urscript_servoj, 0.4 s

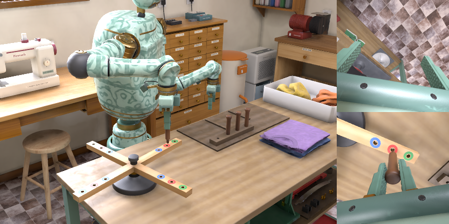R joints 71 100 -64 122 125 -103 45, 336 -471 967, 1 0 -100, -17 99 -1, 22. L joints 13 -6 23 111 53 -148 34, 377 339 735, 0 0 -100, 0 100 0, 110. Torso joints 290. Base. Camera 665 -1674 1552, -24 89 -40, 97 26 0
servoj([1.2476, 1.7521, -1.1229, 2.1281, 2.1814, -1.8014, 0.7889]) # right
rq_move(203) # right
servoj([0.2292, -0.0988, 0.4044, 1.9442, 0.9197, -2.5786, 0.5984]) # left
rq_move(0) # left
set_torso([0.290])
set_base([0.000, 0.000, 0.0000])

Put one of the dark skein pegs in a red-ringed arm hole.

servoj([1.2417, 1.7684, -1.1499, 2.1408, 2.1435, -1.7485, 0.7622]) # right
rq_move(252) # right
set_base([0.000, 0.000, -0.0004])
